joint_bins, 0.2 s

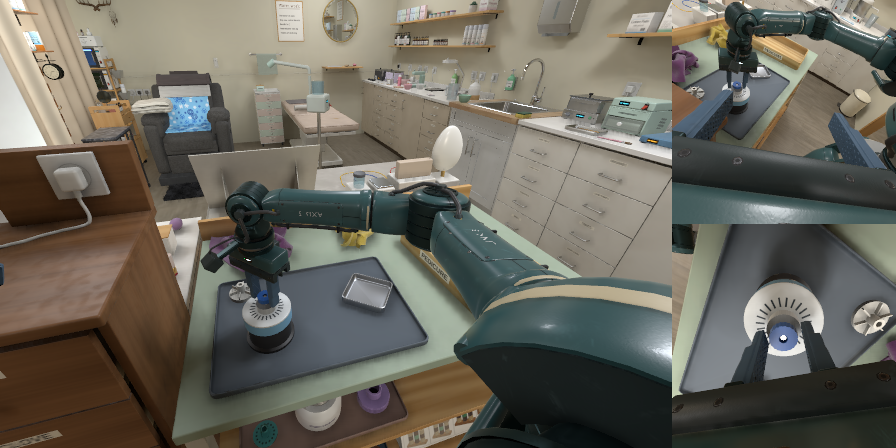R joints 78 43 -81 85 -98 90 -67, 524 -244 921, -1 0 -100, 95 31 -1, 39. L joints 58 37 -32 106 -64 75 -30, 424 52 1173, -10 -93 -35, -99 7 10, 110. Torso joints 404. Base. Camera 97 -60 1355, 64 -57 -51, -66 -75 0

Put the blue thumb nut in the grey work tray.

126 127 132 127 126 131 211 90 128 128 128 128 128 128 128 255 128 128 128 128
